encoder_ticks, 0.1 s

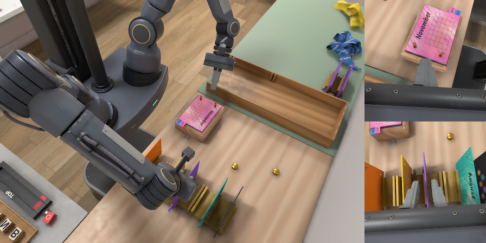R joints 14 30 2 99 17 55 72, 463 -186 142, -1 58 -82, 100 -5 -5, 22. L joints 16 20 -14 125 38 45 43, 355 213 109, 14 -63 -77, -98 -22 0, 0. Torso joints 495. Base. Camera 626 -473 849, -31 52 -80, 85 52 0
2202,2393,2073,3173,2236,2679,2869,22,2228,2275,1892,3466,2476,2557,2535,0,495,0,0,2048

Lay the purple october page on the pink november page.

2205,2395,2073,3171,2236,2682,2866,22,2229,2275,1892,3466,2476,2557,2535,0,495,0,0,2048
